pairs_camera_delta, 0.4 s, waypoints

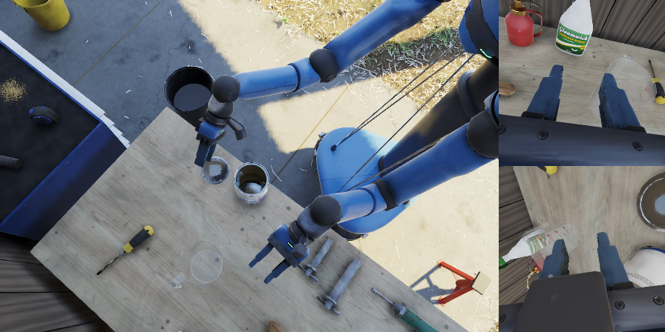R -134 -21 1109, -33 82 48, 33 -37 87, 36. L 31 263 957, -68 70 21, -69 -71 11, 44. Camera 1222, 0 -31 -95

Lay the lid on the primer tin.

R: position x=+1 y=+27 z=+83 rotation rx=-0.1 ry=+0.1 rz=+0.0 | L: position x=+0 y=+28 z=+83
